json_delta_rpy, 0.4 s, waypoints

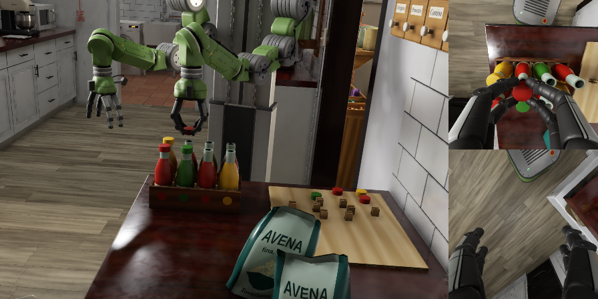R 418 -351 164, 0 0 -100, 49 87 0, 126, tips 18 -74 147, 18 74 147, -18 74 147, -18 -74 147. L 553 12 217, 0 0 -100, -26 97 0, 10, tips 19 11 147, 18 -15 147, -18 -15 146, -18 12 147. Base. Camera 1736 460 604, -91 -26 -33, -30 95 6

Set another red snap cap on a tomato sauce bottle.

{"right": {"position": {"x": -0.2, "y": 0.1, "z": 0.2}, "index": {"index_x": 0.0, "index_y": -0.1, "index_z": 0.0}, "middle": {"middle_x": 0.0, "middle_y": -0.1, "middle_z": 0.0}, "ring": {"ring_x": 0.0, "ring_y": 0.1, "ring_z": 0.0}}, "left": {"position": {"x": -0.3, "y": 1.0, "z": -30.2}, "rotation": {"roll": -0.1, "pitch": 0.0, "yaw": -0.1}, "grip": 0.00, "thumb": {"thumb_x": -0.1, "thumb_y": -2.2, "thumb_z": -1.4}, "index": {"index_x": 0.0, "index_y": 4.4, "index_z": -1.3}, "middle": {"middle_x": 0.0, "middle_y": 3.4, "middle_z": -1.6}, "ring": {"ring_x": 0.0, "ring_y": -3.9, "ring_z": -1.5}}, "base": {"forward": 0.0, "left": 0.2, "turn_left": 0.0}}
